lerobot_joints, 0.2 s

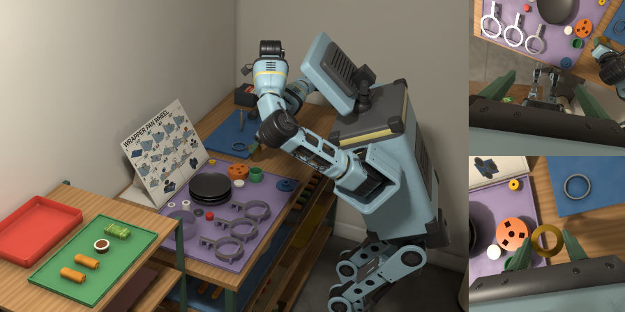R joints 118 41 -100 116 60 -80 88, 534 -181 928, 46 -7 -89, -16 -99 0, 56. L joints 147 19 -76 84 -60 115 -105, 425 76 1266, 0 0 -100, 0 -100 0, 110. Torso joints 418. Base. Camera 25 1818 2193, 24 -81 -54, -96 -29 0
{"right_j1.pos": 118.4, "right_j2.pos": 41.4, "right_j3.pos": -100.4, "right_j4.pos": 116.2, "right_j5.pos": 60.2, "right_j6.pos": -79.6, "right_j7.pos": 88.5, "right_grip.pos": 51, "left_j1.pos": 147.5, "left_j2.pos": 19.0, "left_j3.pos": -75.9, "left_j4.pos": 83.6, "left_j5.pos": -59.9, "left_j6.pos": 115.1, "left_j7.pos": -104.6, "left_grip.pos": 100, "t1.pos": 418.1, "forward.pos": 0.0, "left.pos": 0.0, "turn_left.pos": 0.0}

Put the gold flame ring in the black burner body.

{"right_j1.pos": 118.0, "right_j2.pos": 48.1, "right_j3.pos": -100.5, "right_j4.pos": 114.4, "right_j5.pos": 60.5, "right_j6.pos": -76.0, "right_j7.pos": 81.3, "right_grip.pos": 41, "left_j1.pos": 147.1, "left_j2.pos": 19.1, "left_j3.pos": -76.1, "left_j4.pos": 83.9, "left_j5.pos": -60.0, "left_j6.pos": 114.9, "left_j7.pos": -104.6, "left_grip.pos": 100, "t1.pos": 420.2, "forward.pos": 0.0, "left.pos": 0.0, "turn_left.pos": 0.0}
